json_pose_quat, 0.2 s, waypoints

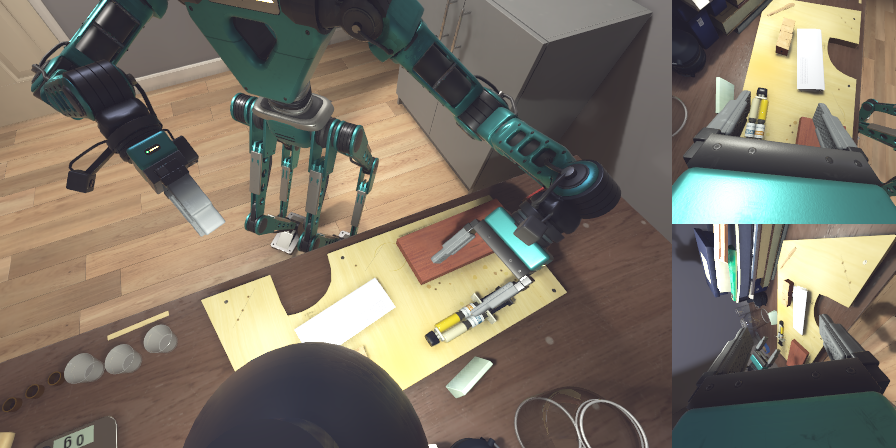R 478 152 217, 30 72 -63, -20 -60 -78, 94. L 372 512 105, 58 -46 -68, -63 -78 0, 88. Camera 619 428 603, -46 -24 -85, -40 91 -4
{"right": {"position": [0.478, 0.152, 0.217], "rotation": [0.421, -0.888, 0.158, -0.096], "gripper": 0.094}, "left": {"position": [0.372, 0.512, 0.105], "rotation": [0.132, 0.863, -0.306, 0.380], "gripper": 0.088}}

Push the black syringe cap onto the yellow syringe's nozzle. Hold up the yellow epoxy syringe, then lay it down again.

{"right": {"rotation": [0.420, -0.888, 0.158, -0.096]}, "left": {"position": [0.361, 0.501, 0.119], "rotation": [0.135, 0.862, -0.306, 0.381], "gripper": 0.094}}
